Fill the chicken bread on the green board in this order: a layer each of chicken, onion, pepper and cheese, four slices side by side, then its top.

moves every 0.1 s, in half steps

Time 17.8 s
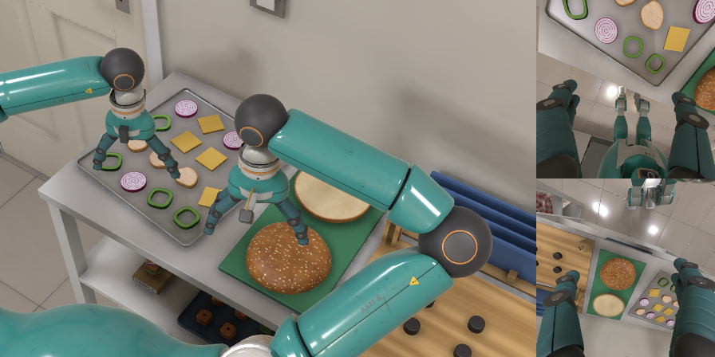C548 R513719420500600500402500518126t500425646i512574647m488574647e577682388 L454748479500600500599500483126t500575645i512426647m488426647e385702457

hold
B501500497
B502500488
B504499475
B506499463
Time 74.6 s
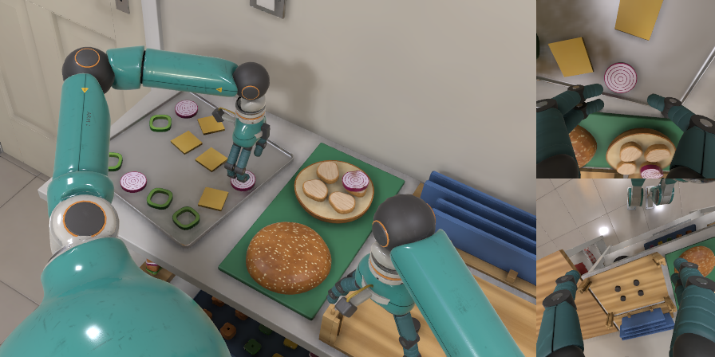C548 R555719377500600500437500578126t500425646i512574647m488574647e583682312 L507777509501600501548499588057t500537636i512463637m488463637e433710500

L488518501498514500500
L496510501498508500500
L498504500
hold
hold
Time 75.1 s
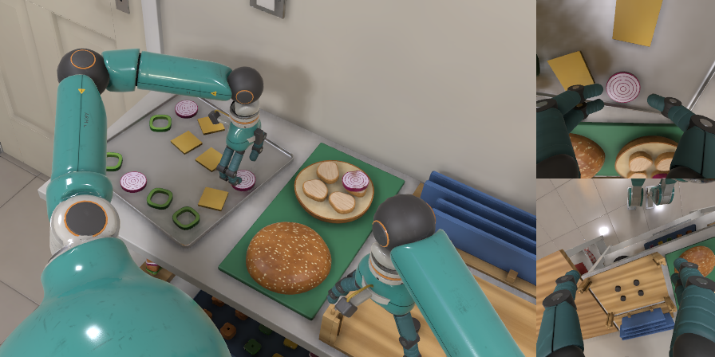C548 R555719377500600500437500578126t500425646i512574647m488574647e583682312 L505780509500600500554500584057t500537636i512463637m488463637e432710500

L502512498e504494499
L501524496e506500501
L501530496
L499532496
L500526498
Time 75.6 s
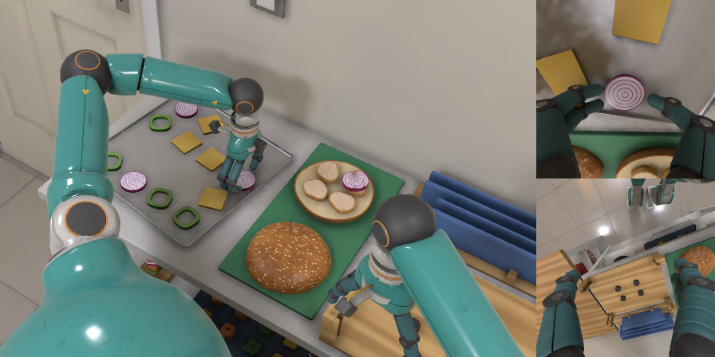C548 R555719377500600500437500578126t500425646i512574647m488574647e583682312 L505787508500600500554500584057t500537636i512463637m488463637e433711500

L500518500
L500510500
hold
hold
L500514500t500498498i500504495m500504495
L500524500t500488494i500512494m500512494
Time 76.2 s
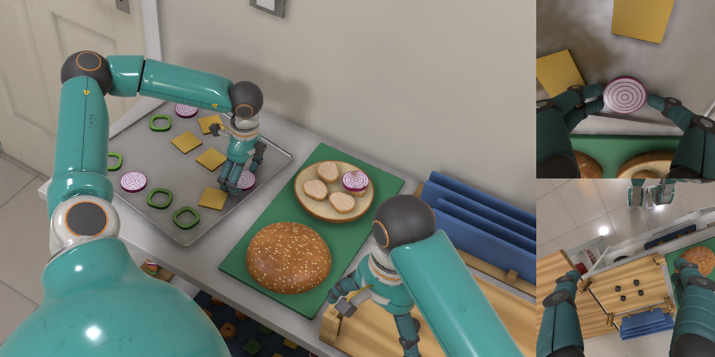C548 R555719377500600500437500578126t500425646i512574647m488574647e583682312 L505788508501600500554499584056t500537635i512464635m488464635e433712501

L498526500t500493498i500502500m500502500
L495522497t500494499i500503500m500503500
Lt500491498i500506500m500505500
Lt500489497i500508499m500507499
Lt500489496i500508497m500507497
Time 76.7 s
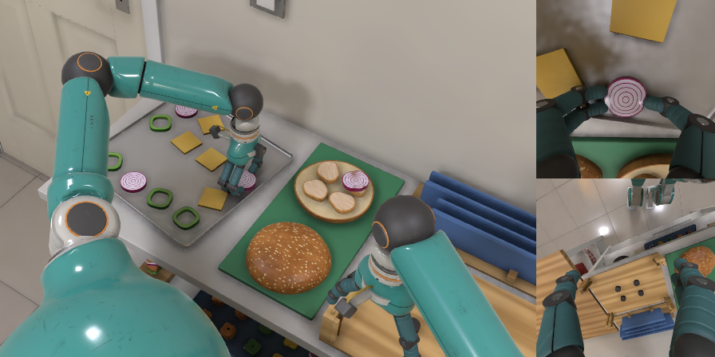C548 R555719377500600500437500578126t500425646i512574647m488574647e583682312 L505789507501600500554500584043t500531630i512470631m488471631e434713501

Lt500490495i500509497m500508497
L498516502t500487495i500511497m500511497
hold
Lm500509498
hold
Lt500490497
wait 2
L498510502
L498506502
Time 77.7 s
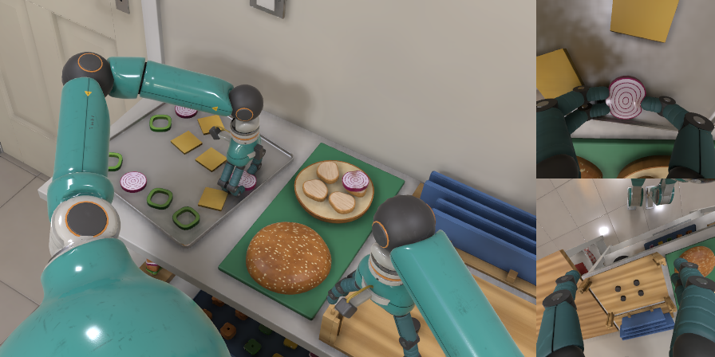C548 R555719377500600500437500578126t500425646i512574647m488574647e583682312 L505790507501600500554500584037t500527628i512473629m488474629e434713501

L498502502
L498500502
hold
L500500500
L500498500
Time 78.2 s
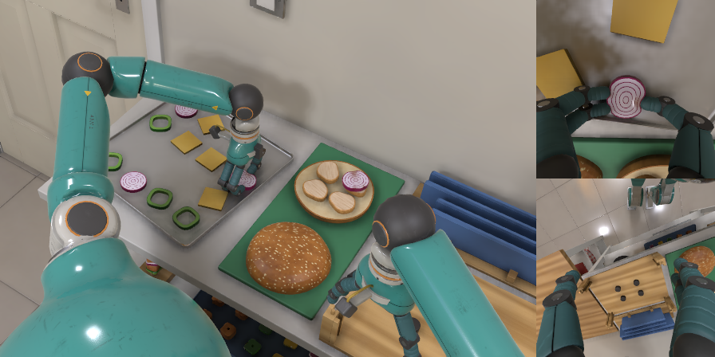C548 R555719377500600500437500578126t500425646i512574647m488574647e583682312 L505789507500600500554500584036t500527629i512474630m488474629e434713501

Lt500491497
L498500500t500492497m500507499
L498500500i500507498m500506499
L500498502
hold
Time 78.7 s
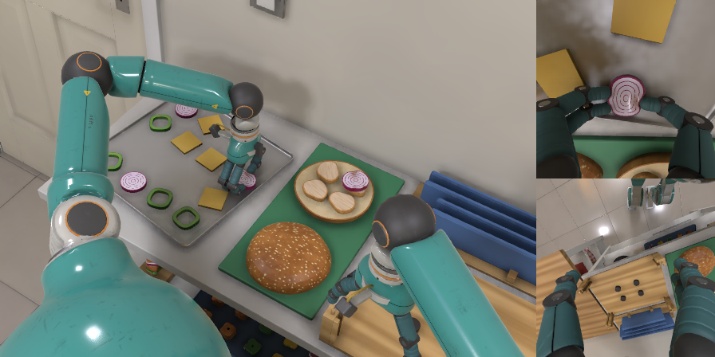C548 R555719377500600500437500578126t500425646i512574647m488574647e583682312 L505788508500600500554500584035t500526629i512474630m488475630e433712501

L498500500t500493498i500506499
L498498500t500494498m500505499
hold
L500498500
L500496500
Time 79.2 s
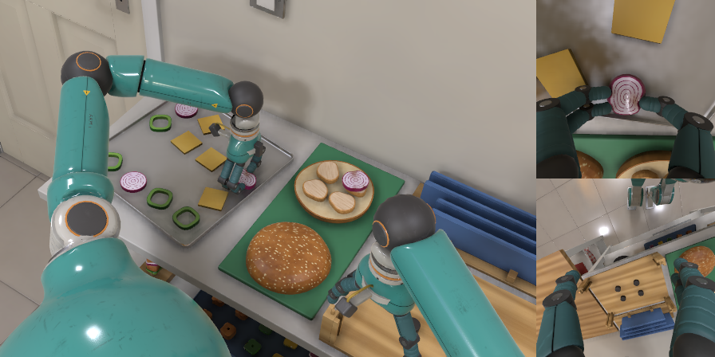C548 R555719377500600500437500578126t500425646i512574647m488574647e583682312 L505788507500600500554500584034t500526629i512475630m488475630e433712501

L500494500t500495499i500505499m500504499
L498492500
L500488500
L500486500t500497499i500502499
L500482502m500503499
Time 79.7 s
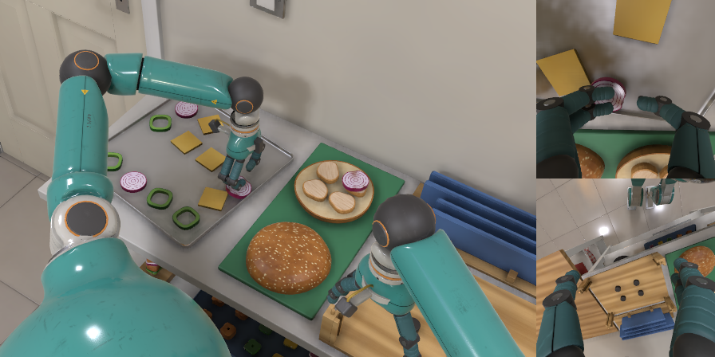C548 R555719377500600500437500578126t500425646i512574647m488574647e583682312 L505785508500600500554500584027t500522628i512479629m488478630e433711500

L500480500t500503501i500497501m500499501
L500482500
L500490500m500498501
hold
L500500500
Lt500505500i500495500m500494500
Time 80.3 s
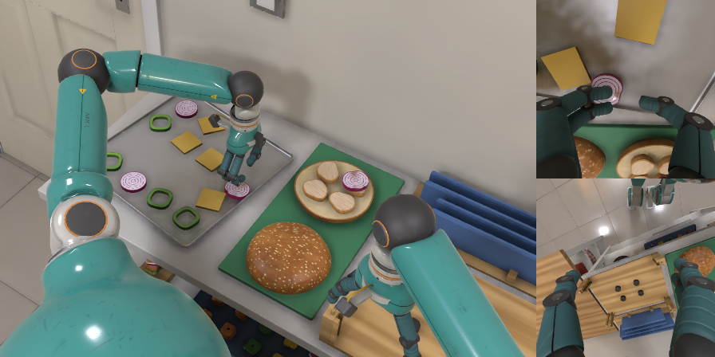C548 R555719377500600500437500578126t500425646i512574647m488574647e583682312 L505781508500600500554500584032t500525629i512476630m488476631e432710500

L500498500t500510504i500487506m500487506
L500496500t500511506
L500494500i500492505
L500494500
L500494500
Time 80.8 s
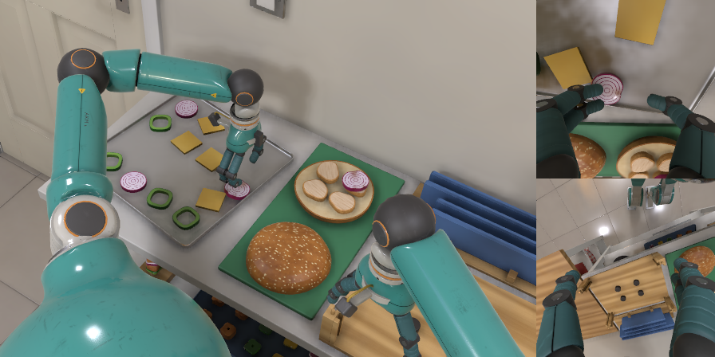C548 R555719377500600500437500578126t500425646i512574647m488574647e583682312 L505780508500600500554500584056t500537635i512464636m488464636e432710500

L500496500
hold
hold
L506504501
L511510504
L511516504
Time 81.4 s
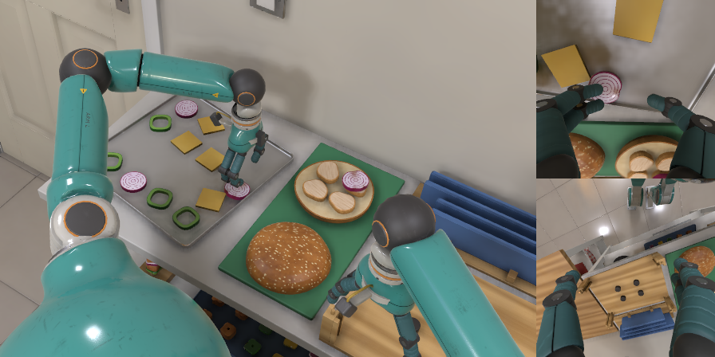C548 R555719377500600500437500578126t500425646i512574647m488574647e583682312 L506780508500600500554500584057t500537635i512463637m488464637e433711500

L507520503
L504520501
L502518500
L500516500
L500512502
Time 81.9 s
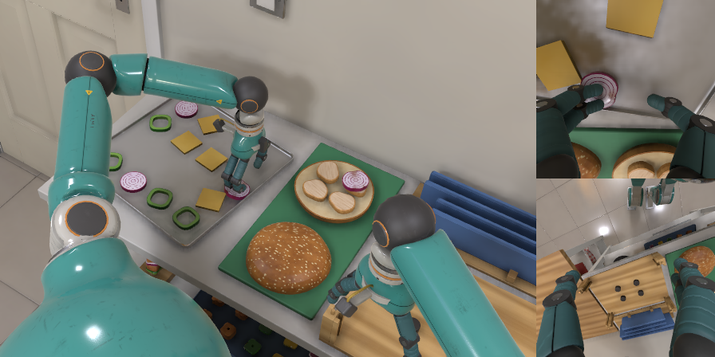C548 R555719377500600500437500578126t500425646i512574647m488574647e583682312 L507786508500600500554500584057t500537635i512463637m488464637e435712501

L502506508
L502502516
L501502522
L502502526
L504502528m500500501
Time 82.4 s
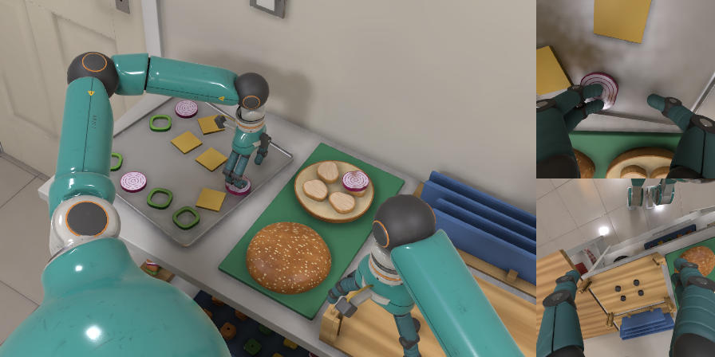C548 R555719377500600500437500578126t500425646i512574647m488574647e583682312 L508786513500600500554500584057t500537635i512463637m488463636e436713501

L505502530502500500500
L504502526
L503502520
L501500512i500500501
L499494506
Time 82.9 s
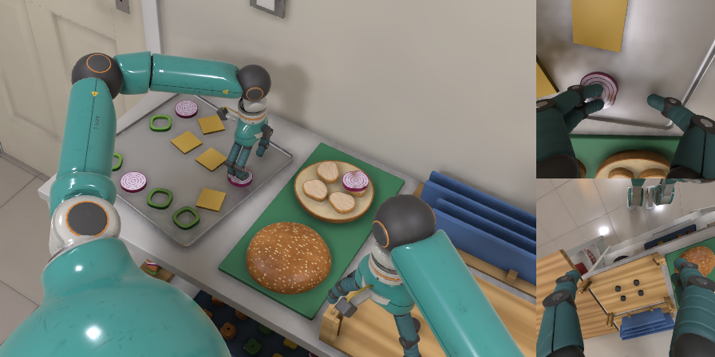C548 R555719377500600500437500578126t500425646i512574647m488574647e583682312 L508786518500600500554500584057t500537635i512463637m488463637e438714501

L498486498
L496478493
L491478486
L487480480i500500499
L485486479
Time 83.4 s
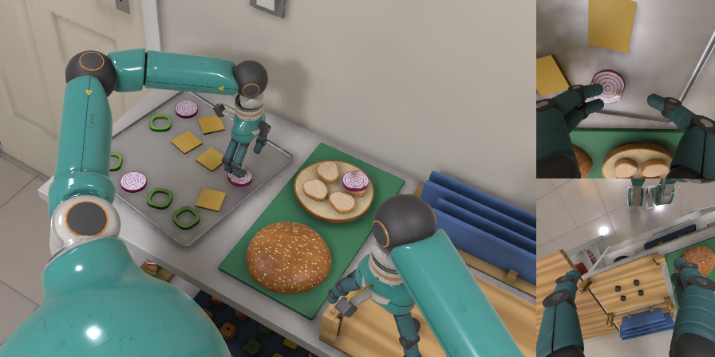C548 R555719377500600500437500578126t500425646i512574647m488574647e583682312 L507781516501600501554499584057t500537635i512463637m488463637e435712501

L484490477
L487494478
L488498484
L494500491
hold
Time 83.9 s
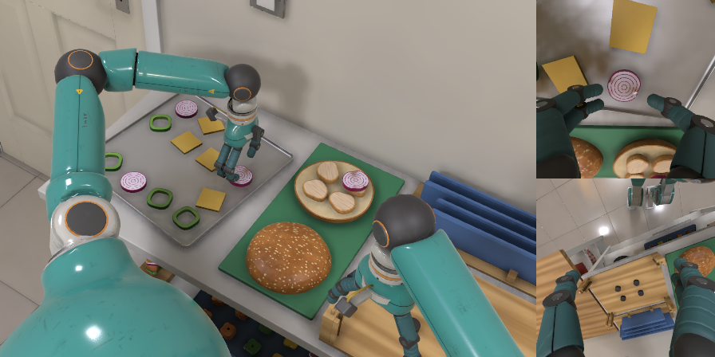C548 R555719377500600500437500578126t500425646i512574647m488574647e583682312 L503780511500600501554499584057t500537635i512463637m488463637e431711500

L500500500
hold
L500502500500502500500
L500512500500508500500
L500524500500514500500
L500530500500516500500
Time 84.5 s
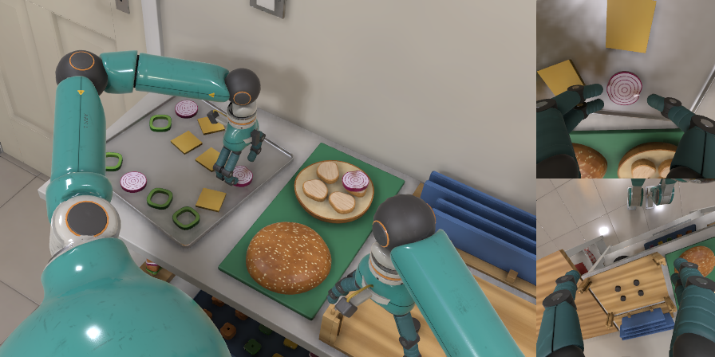C548 R555719377500600500437500578126t500425646i512574647m488574647e583682312 L503782511500600501558499581057t500537635i512463637m488463637e431712500

L500532500500516500500
L500526498
L500518498500504500500e506500501
L500510500e502496500
hold
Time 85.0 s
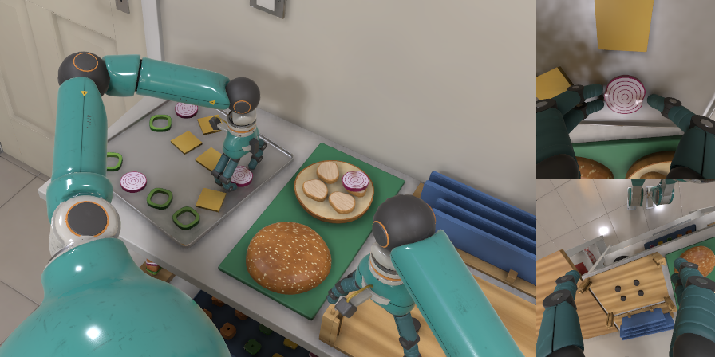C548 R555719377500600500437500578126t500425646i512574647m488574647e583682312 L503788510500600500565500576057t500537635i512463637m488463637e432712500

hold
L500514500t500498498i500504494m500504494
L500524500t500489494i500512494m500512494
L498524500498500502500t500489495i500512495m500512495
L496520499i500504498m500504498
L496518499t500505505i500502500m500502500
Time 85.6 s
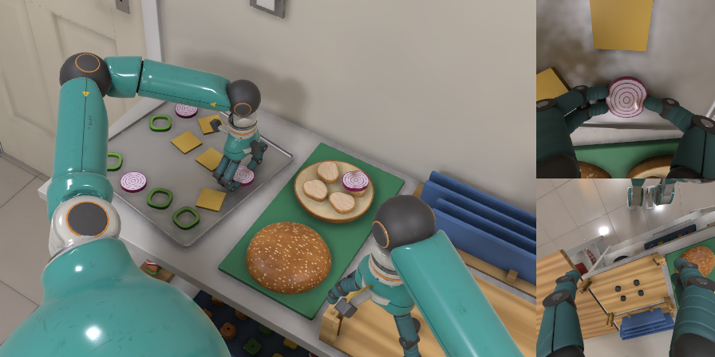C548 R555719377500600500437500578126t500425646i512574647m488574647e583682312 L504789511500600500565499576042t500531629i512471631m488472631e433713501

Lt500501504i500504499m500504499
L496516499t500495502i500508498m500508498
Lt500489498i500511496m500511496
Li500511497m500511497
Lt500489495i500511497m500511497
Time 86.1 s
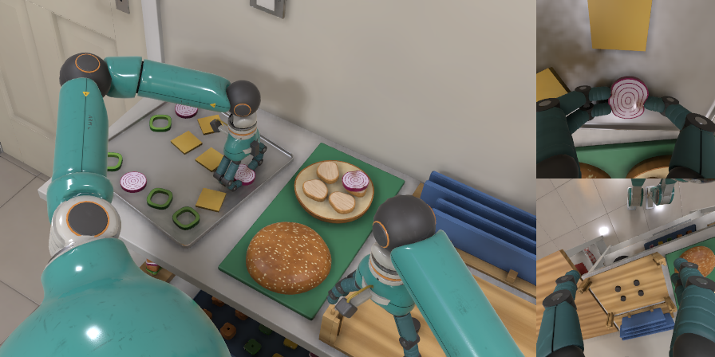C548 R555719377500600500437500578126t500425646i512574647m488574647e583682312 L504790511501600501565499576038t500531629i512475629m488476629e433713501

hold
Li500510498m500509498
Lt500490497m500509498
Lt500490498
Lt500491498i500508499m500507499
Li500507499
Lt500493499i500506499m500506499
L498508500t500494499m500505499
L498506500i500505500m500505500
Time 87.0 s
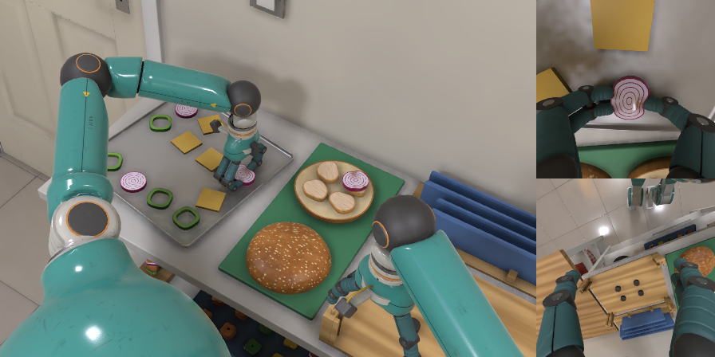C548 R555719377500600500437500578126t500425646i512574647m488574647e583682312 L504790510500600500565500576034t500530628i512478629m488479629e433713501

L498502500t500495500m500504500
L496500501i500505500
Lt500495499i500505499
L498500500t500495499
Lt500492498i500507498m500507498
L500500500t500488495i500510496m500510496
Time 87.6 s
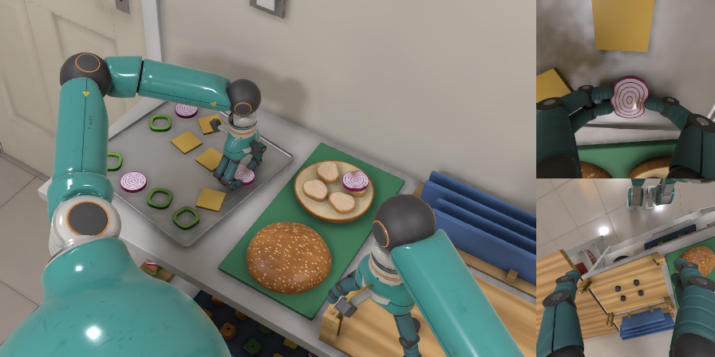C548 R555719377500600500437500578126t500425646i512574647m488574647e583682312 L503789511500600500565500576036t500531630i512477631m488478631e433713501

L500498500t500485494i500512495m500511495
Lt500487495i500510496m500510496
L498500500t500492498i500507498m500507498
L498502500t500495499i500505498m500504499
L500502500t500496500i500504499m500503500
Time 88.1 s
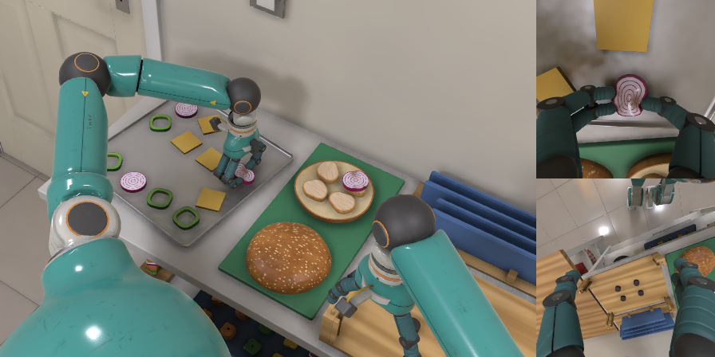C548 R555719377500600500437500578126t500425646i512574647m488574647e583682312 L503788511500600500565500576031t500528629i512479630m488481630e432713501

L500500500t500496500i500504499
L498498500t500496499
L498498500t500496499i500504499m500503499
L500496500
L500494500t500496499
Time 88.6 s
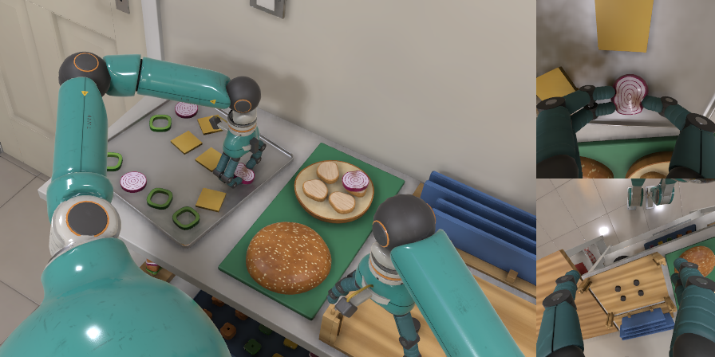C548 R555719377500600500437500578126t500425646i512574647m488574647e583682312 L503787511500600500565500576033t500529630i512479631m488480631e432713501

L500492500
L500490500t500497499i500503499m500502500
L500486500
L500482500
L502480500
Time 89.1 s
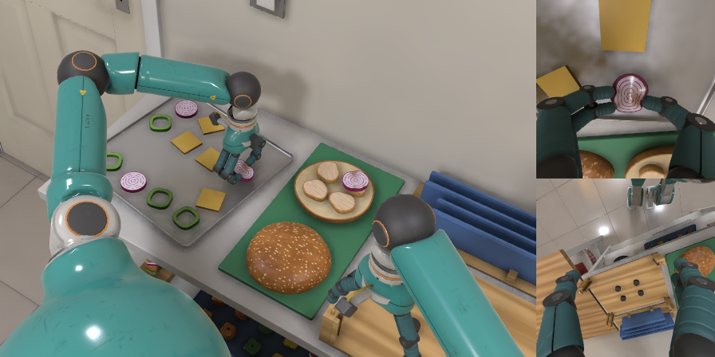C548 R555719377500600500437500578126t500425646i512574647m488574647e583682312 L503784511500600500565500576033t500529630i512479632m488480631e432712500

L500480500
L500488500
hold
hold
hold
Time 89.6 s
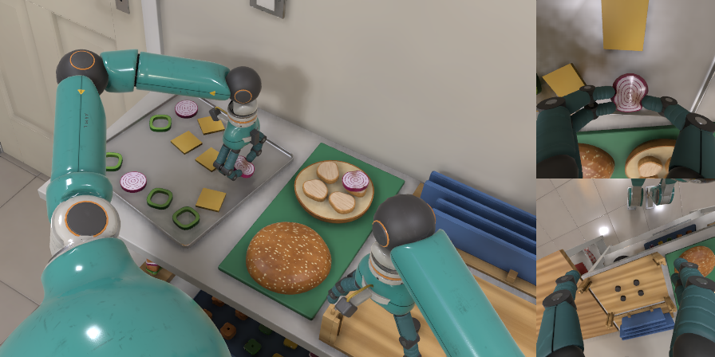C548 R555719377500600500437500578126t500425646i512574647m488574647e583682312 L503781510500600500565500576033t500529630i512479632m488480631e431711500

L504486499500502500500
L509472496500506500500
L524460488500512500500
L541454480500514500500
L557460472500514500500
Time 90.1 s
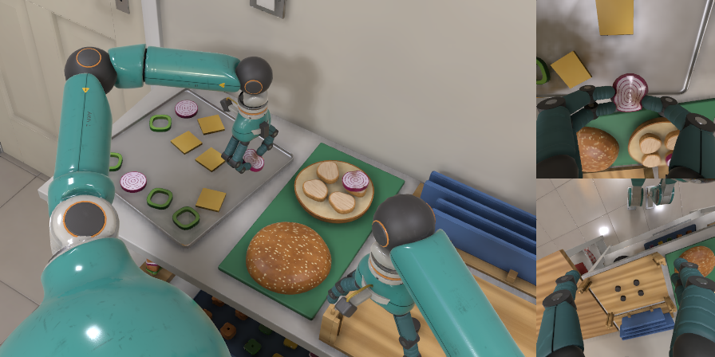C548 R555719377500600500437500578126t500425646i512574647m488574647e583682312 L510772508500600500571500570033t500529630i512479632m488480631e436709500

L570468467500514500500e570490500
L576478464500514500500e573490498
L578488464500514500500e577496495
L578496464500514500500
L580500463500514500500
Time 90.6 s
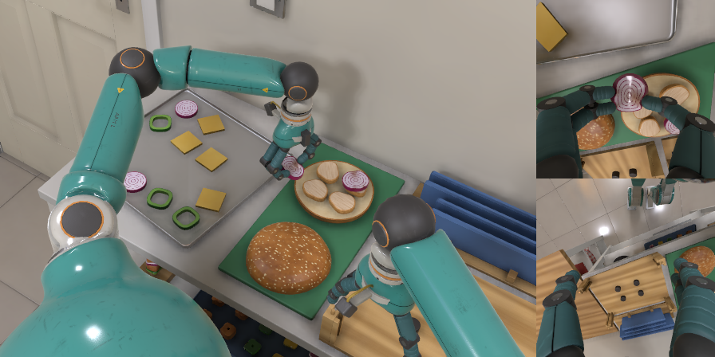C548 R555719377500600500437500578126t500425646i512574647m488574647e583682312 L529768499499600500579501561033t500529630i512479632m488480631e456708500

L580500463500514498500
L578502464500514498500
L578504464502514500500
L574510465502514500500
L559520472500512500500
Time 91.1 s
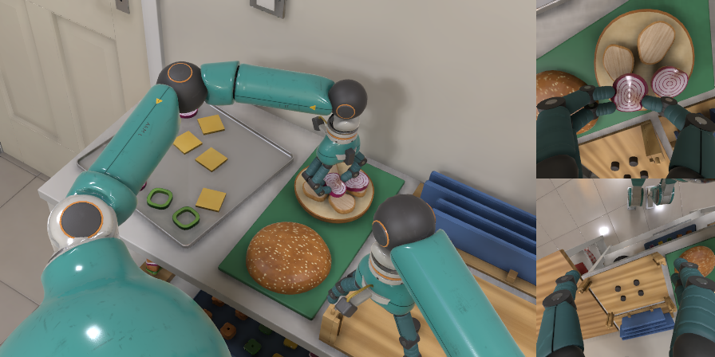C548 R556719377500600500437500578126t500425646i512574647m488574647e583682312 L553770489499600500587501549033t500529630i512479632m488480631e478711494

L539526481500508498500
L521528491500504498500
L507524496500502500500
L502516500
L502508500
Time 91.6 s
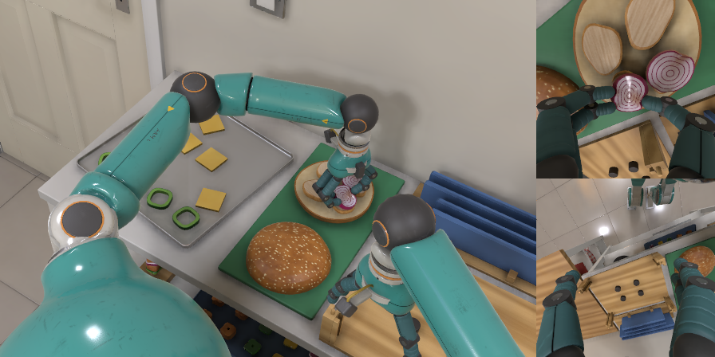C548 R555719377500600500437500578126t500425646i512574647m488574647e583682312 L557776487499600500589501546033t500529630i512479632m488480631e483714491

L500504500
hold
hold
hold
L500502500t500498499i500502499m500501499
L500504500502500498500t500501500i500496500m500495500
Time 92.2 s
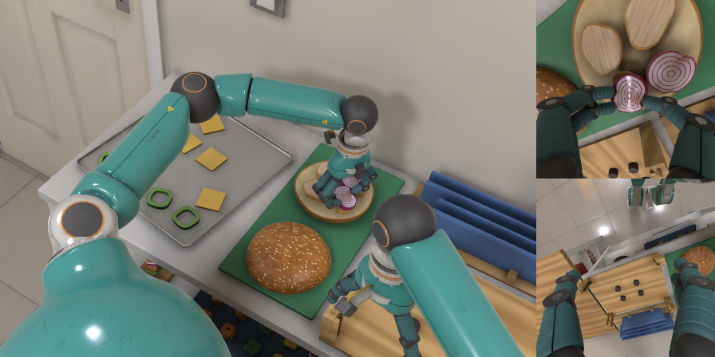C548 R555719377500600500437500578126t500425646i512574647m488574647e583682312 L557776487500600500589500546033t500530630i512479631m488480631e483715491

L500504500t500504501i500490501m500489501
L500504500t500504501i500489501m500488501
L500500500t500504501
L500496500t500502500
L500486500
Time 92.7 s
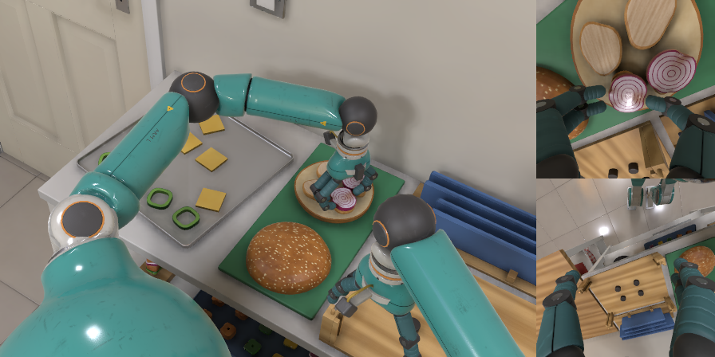C548 R555719377500600500437500578126t500425646i512574647m488574647e583682312 L557776487500600501589499546050t500534631i512468632m488467632e483715492

L500480500
L500474500
L496472501
L476474503500504500500e478480509
L454482506500508500500e455482519
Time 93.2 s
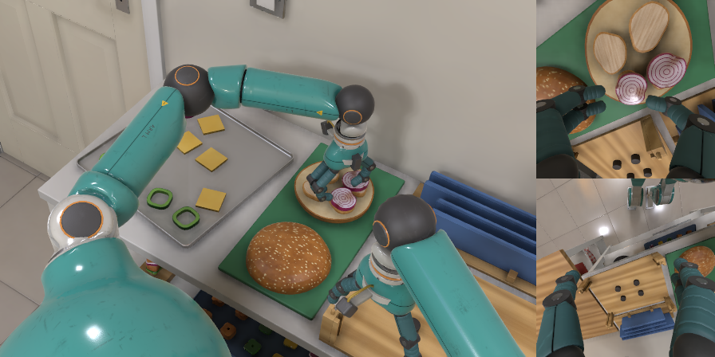C548 R556719377500600500437500578126t500425646i512574647m488574647e583682312 L553769487501600501590499544050t500534631i512467632m488467632e481711492

L431490512500512500500e434486527
L415496515498514500500
L403498516498516500500
L397500517500516502500
L395500518500514502500
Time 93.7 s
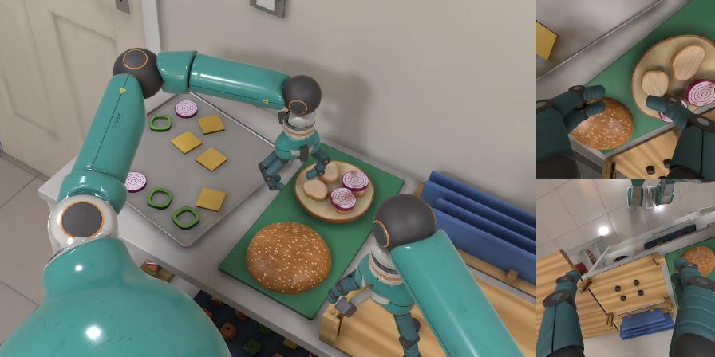C548 R555719377500600500437500578126t500425646i512574647m488574647e583682312 L528768491501600501595499532050t500534631i512467632m488467632e457709499

L395500516498514500500
L393500516498516500500
L393502518500516502500
L395500518500516502500
L395500518500516502500
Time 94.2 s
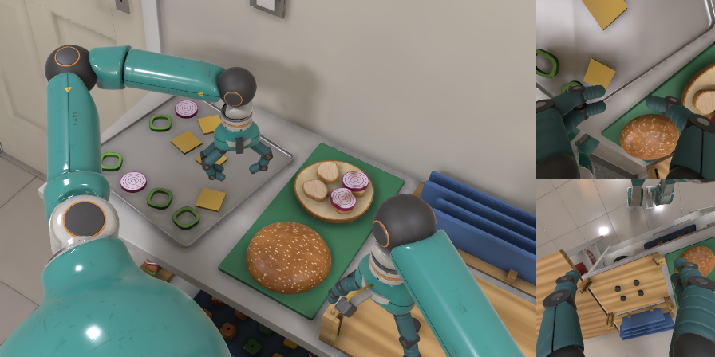C548 R555719377500600500437500578126t500425646i512574647m488574647e583682312 L499768495501600501599499517050t500534631i512467632m488467632e428707499

L393500518500514500500
L393500516498514500500
L393500516498516502500
L395502516500516502500
L393506518500514502500e412498438
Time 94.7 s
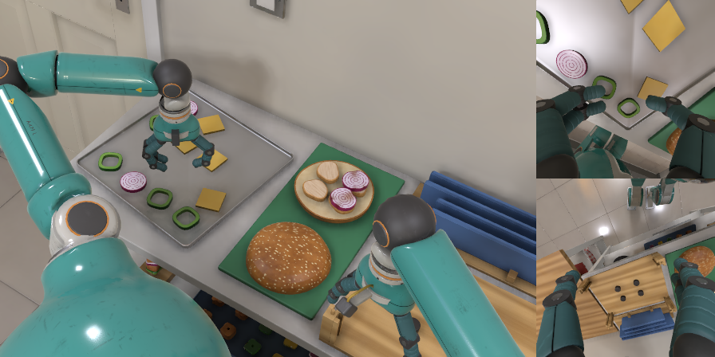C548 R555719377500600500437500578126t500425646i512574647m488574647e583682312 L469769499501600501600499503050t500534631i512467632m488467632e399705485

L395510518498514502500
L405520516498516500500
L415530513500516500500
L435534511500516502500
L456534506500516502500
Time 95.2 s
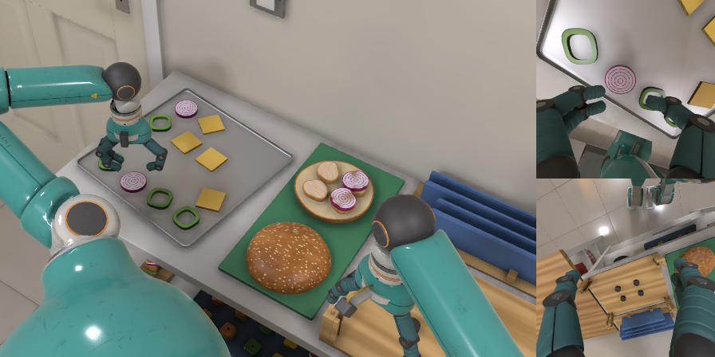C548 R555719377500600500437500578126t500425646i512574647m488574647e583682312 L447776502500600500599500488050t500534631i512467632m488467632e383704469

L476530503500512500500
L490522502500508500500
L496510501500506500500e498506500
hold
L500500500
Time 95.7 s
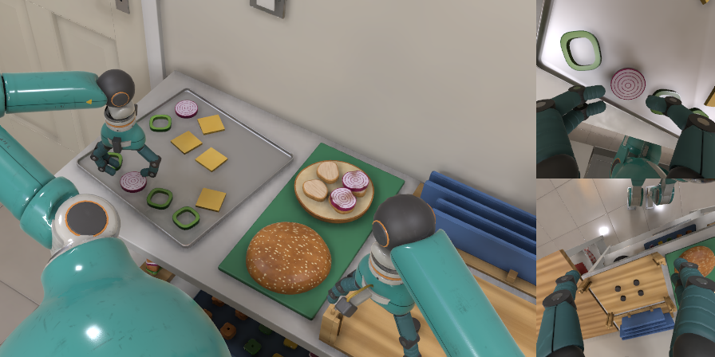C548 R555719377500600500437500578126t500425646i512574647m488574647e583682312 L445780502501600500598499482050t500534631i512467632m488467632e381705468

hold
L502502500t500502503i500496505m500496505
L504512501t500503505
L505524503t500503504i500497503
L505530503m500500501
L505532503
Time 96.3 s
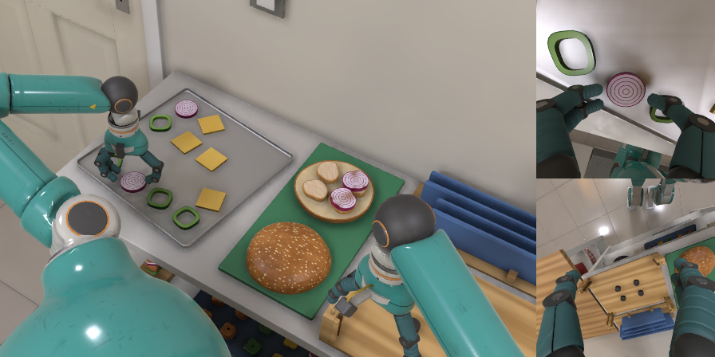C548 R555719377500600500437500578126t500425646i512574647m488574647e583682312 L446785503501600500598499482058t500538636i512463637m488463637e383705470

L502526502
L500518500
hold
hold
hold
L500514500t500491494i500509494m500509494
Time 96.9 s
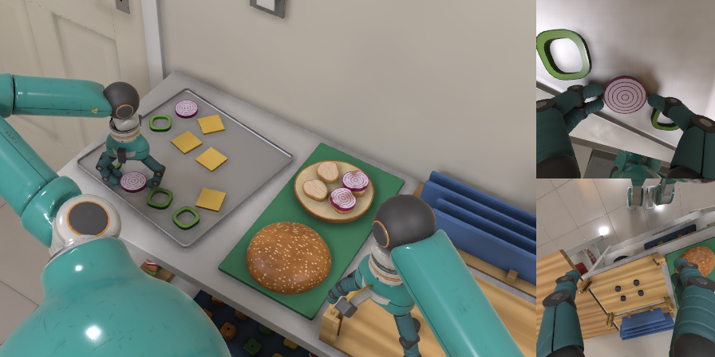C548 R555719377500600500437500578126t500425646i512574647m488574647e583682312 L446788503501600500598499482057t500538635i512463636m488463636e384704471

L498524500t500488494i500512494m500512494
L498524500t500494498i500500501m500500501
L498520500t500498500i500501501m500501501
Lt500494499i500504501m500504501
Lt500490497i500508499m500507499
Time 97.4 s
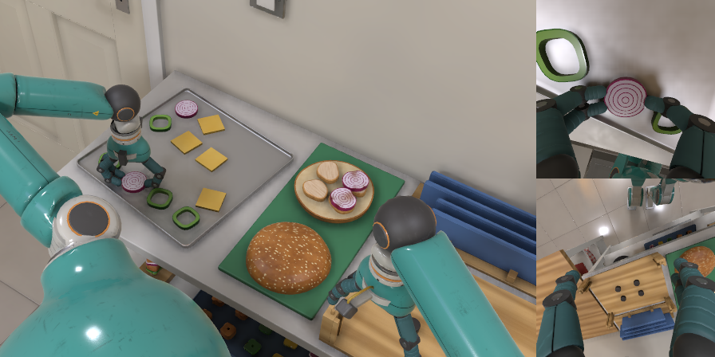C548 R555719377500600500437500578126t500425646i512574647m488574647e583682312 L446789503500600500598500482045t500532630i512469631m488469631e384704472

Lt500489497i500508499m500507499
Lt500487495i500512496m500511496
Li500511497
hold
hold
hold
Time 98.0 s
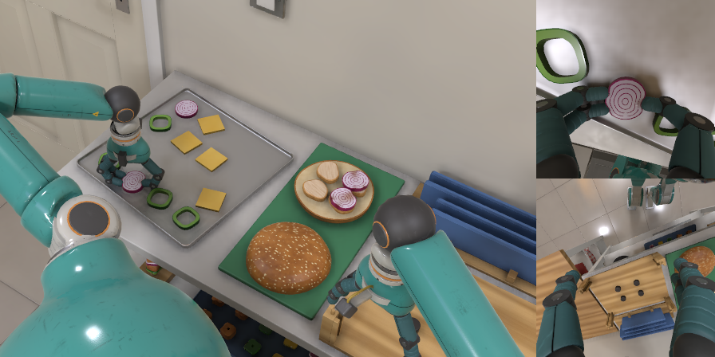C548 R555719377500600500437500578126t500425646i512574647m488574647e583682312 L446790503501600500598499482037t500527628i512473629m488473628e385704472

Lm500508499
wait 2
L500510498t500492498i500507499m500507499
L500508498t500498500i500502501m500502501
L500506498t500505503i500496503m500496503
L500504498t500507503i500494503m500494503
Lt500506502i500494503m500494503
Lt500504502i500495503m500495503
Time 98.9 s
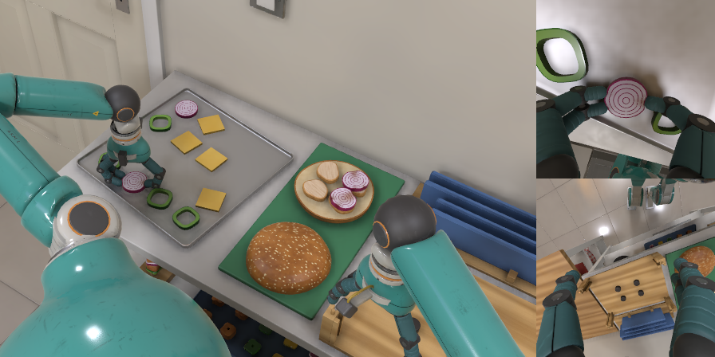C548 R556719377500600500437500578126t500425646i512574647m488574647e583682312 L446789503501600500598499482045t500532630i512470630m488470630e384704471

Lt500504502m500495503
Lt500503502i500495503m500495503
Lm500494503
L496510501t500502502i500495503
Lt500496500i500502501m500503501
L496512501t500495499i500504500m500503500
L496516501m500504500
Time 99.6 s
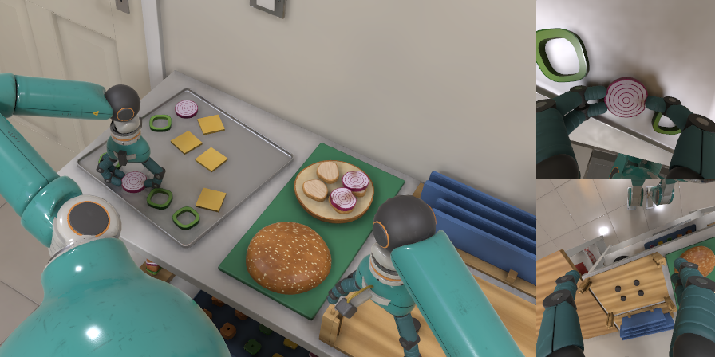C548 R555719377500600500437500578126t500425646i512574647m488574647e583682312 L446789503501600500598499482046t500533630i512470631m488470631e384704472

Li500506500m500506500
Lt500501500
hold
Li500505500m500505500
Lt500498500i500502500m500501500
Lt500493499i500505499m500505499
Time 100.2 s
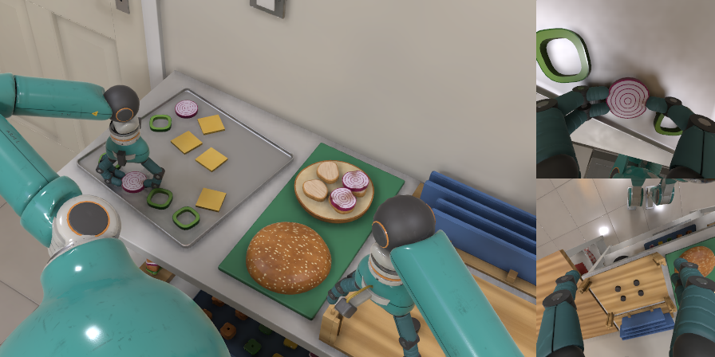C548 R555719377500600500437500578126t500425646i512574647m488574647e583682312 L445790503500600500598500482044t500534629i512472630m488473630e384704471

Lt500488497i500508498m500508498
Lt500488497i500509498m500509498
Lt500488497i500510498m500510498
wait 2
Lt500489497i500509498m500509498
hold
L500506498
L500504498
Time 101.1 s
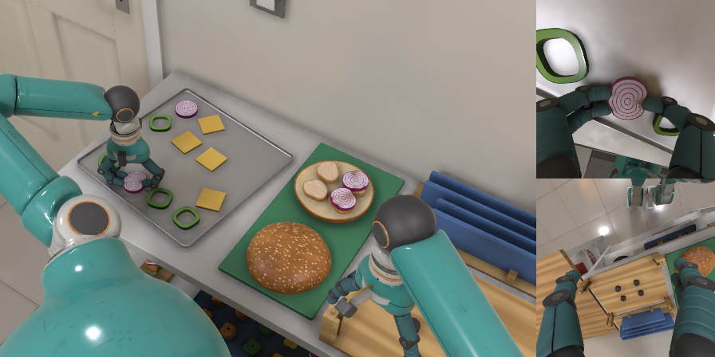C548 R555719377500600500437500578126t500425646i512574647m488574647e583682312 L446790503501600500598499482035t500528628i512476629m488476629e384704471

L500502500e498508500
L500500500t500491498i500508499m500508499
L498498500
Lt500493498i500506499m500506499
L500500500
